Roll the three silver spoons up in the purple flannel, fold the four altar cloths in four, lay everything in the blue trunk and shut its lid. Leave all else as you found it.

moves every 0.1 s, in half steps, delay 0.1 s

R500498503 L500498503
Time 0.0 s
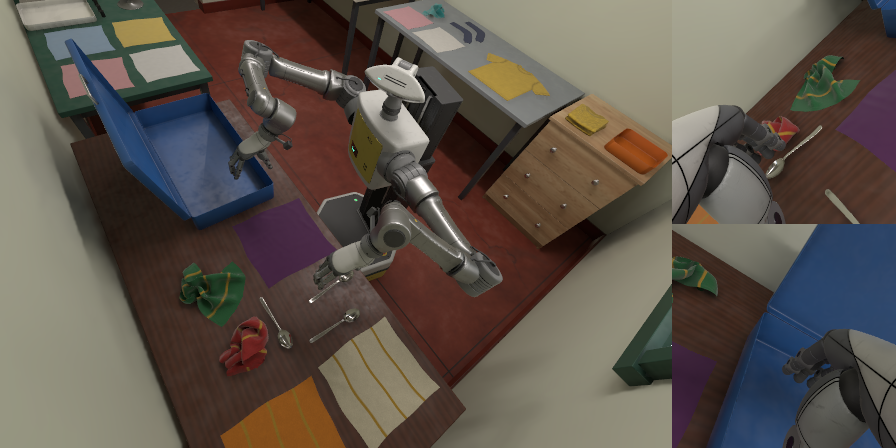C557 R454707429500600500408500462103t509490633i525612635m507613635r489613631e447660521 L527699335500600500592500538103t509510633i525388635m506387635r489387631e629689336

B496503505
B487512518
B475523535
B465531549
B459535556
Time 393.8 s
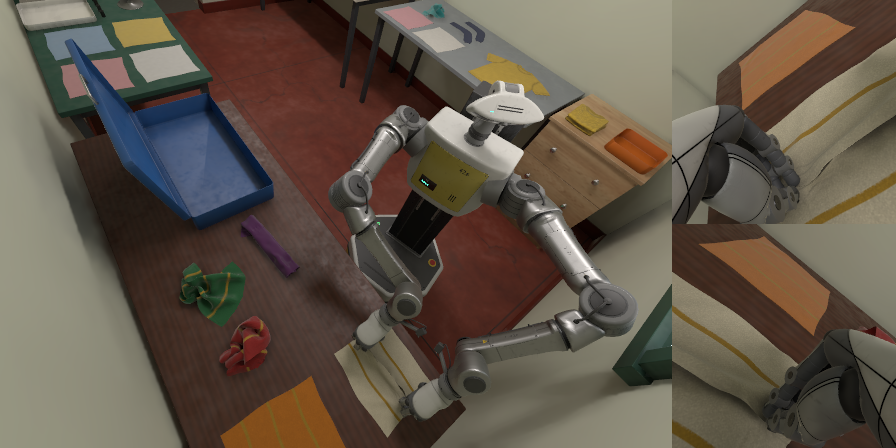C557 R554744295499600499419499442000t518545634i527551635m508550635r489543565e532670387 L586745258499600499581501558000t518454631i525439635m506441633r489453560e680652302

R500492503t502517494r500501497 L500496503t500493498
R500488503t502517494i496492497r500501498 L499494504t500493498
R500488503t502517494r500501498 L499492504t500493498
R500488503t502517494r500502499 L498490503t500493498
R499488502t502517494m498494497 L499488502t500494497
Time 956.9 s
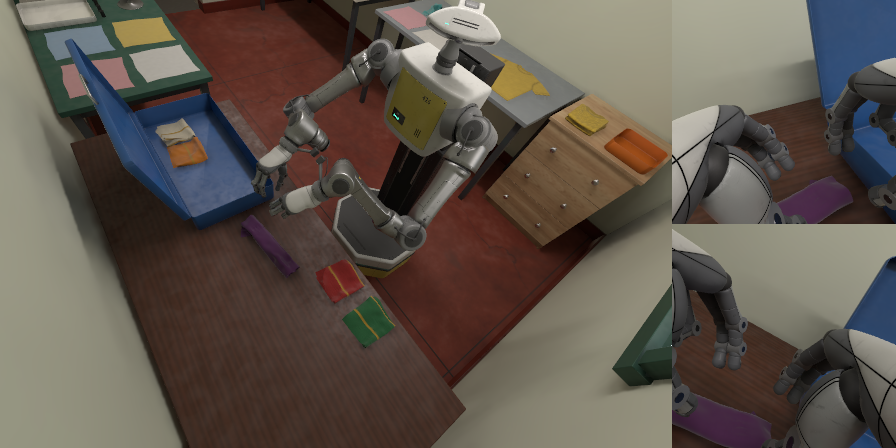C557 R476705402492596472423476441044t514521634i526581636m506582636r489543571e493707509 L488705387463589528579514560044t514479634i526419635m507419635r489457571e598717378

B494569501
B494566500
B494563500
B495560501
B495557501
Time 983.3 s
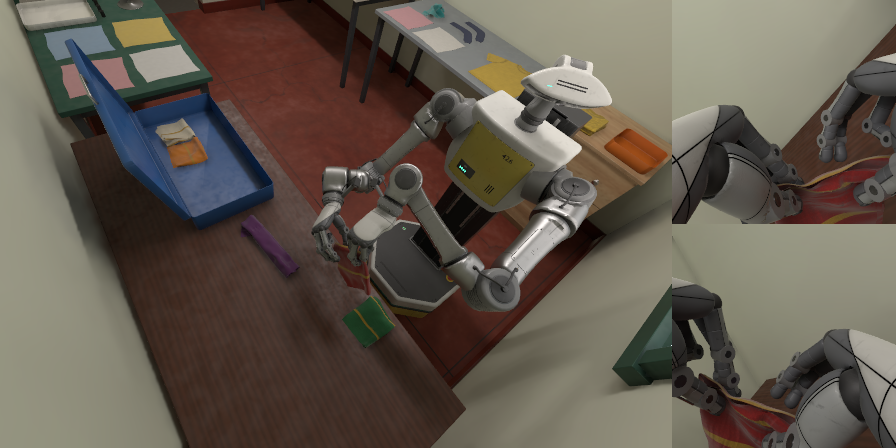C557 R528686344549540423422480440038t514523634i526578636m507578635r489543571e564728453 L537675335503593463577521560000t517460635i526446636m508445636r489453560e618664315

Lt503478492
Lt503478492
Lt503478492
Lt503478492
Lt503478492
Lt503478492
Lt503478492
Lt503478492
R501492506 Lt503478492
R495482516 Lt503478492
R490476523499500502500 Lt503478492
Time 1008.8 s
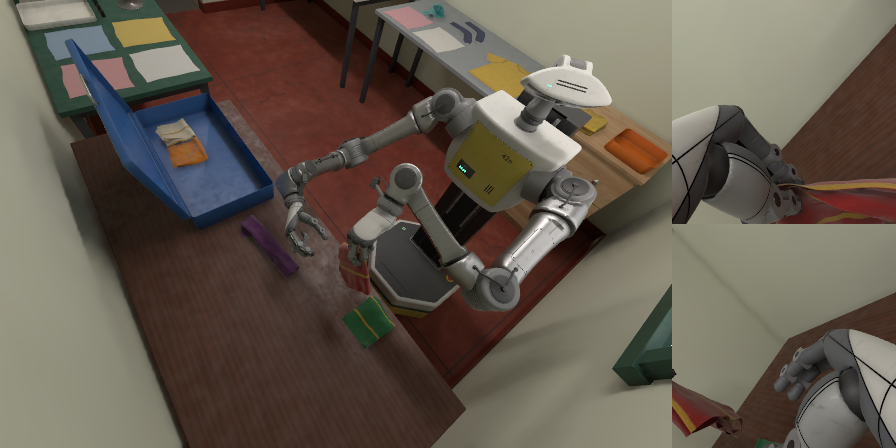C557 R512703359579521442441500419054t513515634i526586636m507586635r489544572e546715472 L537675335503593463577521560000t517460635i526446636m508445636r489453560e618664315

Lt503478492
Lt503478492
Lt503478492
Lt503478492
Lt503478492
Lt503478492
R506490502499504502500t500499500i500502500m500501500 Lt503478492
R514476508496512505500 Lt503478492
R522464515493520509500t500498500i500502500m500502500 Lt503478492
R526460515491522511500 Lt503478492
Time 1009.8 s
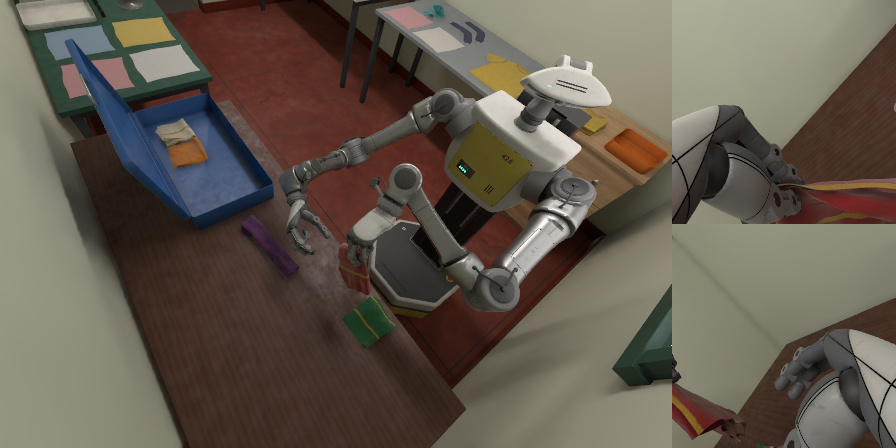C557 R513700361573522436435496424056t513514634i526587636m507587635r489544572e548718476 L537675335503593463577521560000t517460635i526446636m508445636r489453560e618664315

R527462511493522509500t500498500i500502500m500502500 Lt503478492
R527464508493522509500 Lt503478492
R525466507494520508500t500498500i500502500m500502500 Lt503478492
R525470507494518508500 Lt503478492
R525472504494516508500t500497500i500502500m500502500 Lt503478492
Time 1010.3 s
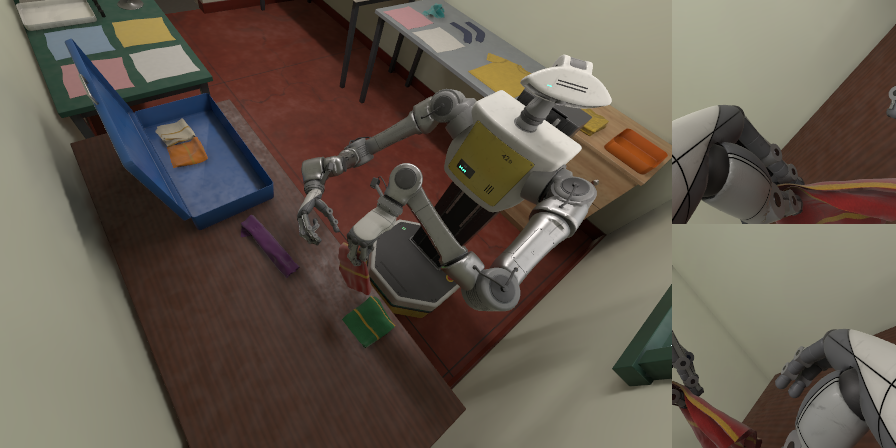C557 R519691363558524422422486438061t512512634i526590636m507590635r489544572e555724482 L537675335503593463577521560000t517460635i526446636m508445636r489453560e618664315

R522474502495514506500m500502500 Lt503478492
R520478500496512505500i500502500m500502500 Lt503478492
R520484498496510505500t500499500i500502500m500502500 Lt503478492
R517486495496508505500t500498500i500502500m500502500 Lt503478492
R513490493 Lt503478492
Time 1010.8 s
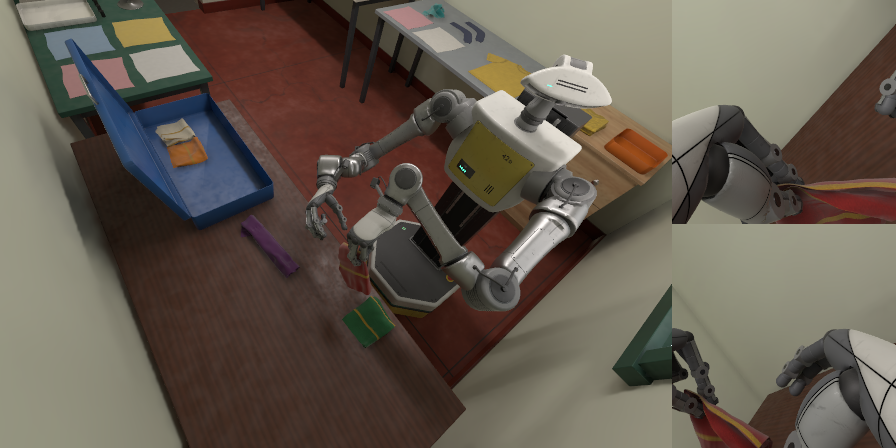C557 R523686362548524415417480448067t512509634i526593636m507593635r489544572e562729479 L537675335503593463577521560000t517460635i526446636m508445636r489453560e618664315

R512496491 Lt503478492
R512498491 Lt503478492
R511498489 Lt503478492
R513498487 Lt503478492
R514498486 Lt503478492
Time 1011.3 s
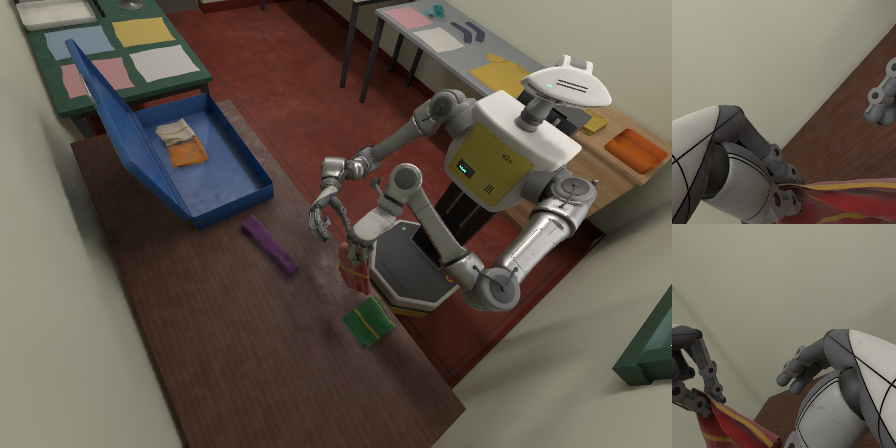C557 R525686360547524415417480448068t512508634i526593636m507593635r489544572e563730477 L537675335503593463577521560000t517460635i526446636m508445636r489453560e618664315

R514498486 Lt503478492
R515498484 Lt503478492
R516500482 Lt503478492
R518500481 Lt503478492
R518500481 Lt503478492
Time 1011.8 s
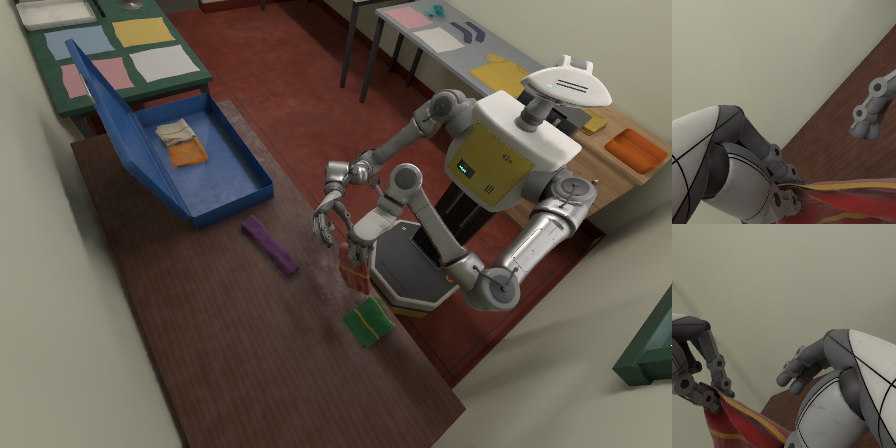C557 R528686355547523415417480448068t512508634i526593636m507593635r489544572e565732472 L537675335503593463577521560000t517460635i526446636m508445636r489453560e618664315

R516500480 Lt503478492
R517502478 Lt503478492
R520502478 Lt503478492
R520502478 Lt503478492
R516502480 Lt503478492
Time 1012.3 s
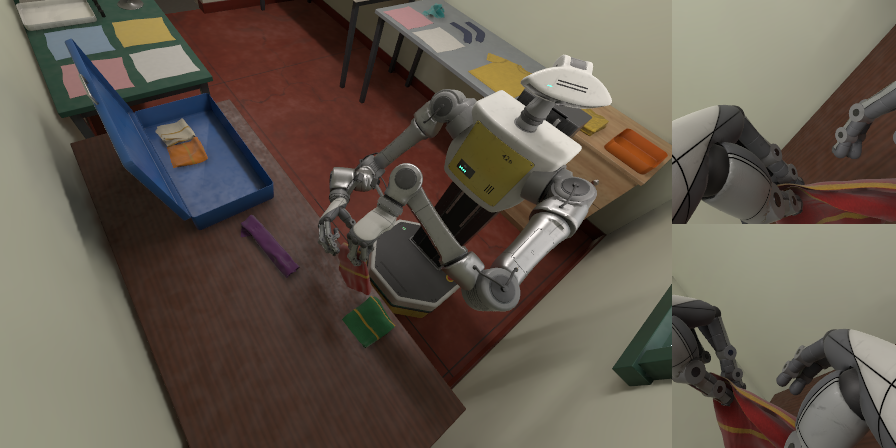C557 R532687350547523415417480448068t512508634i526593636m507593635r489544572e568733467 L537675335503593463577521560000t517460635i526446636m508445636r489453560e618664315

Lt503478492
Lt503478492
Lt503478492
Lt503478492
R505500497 Lt503478492
R513504487 Lt503478492
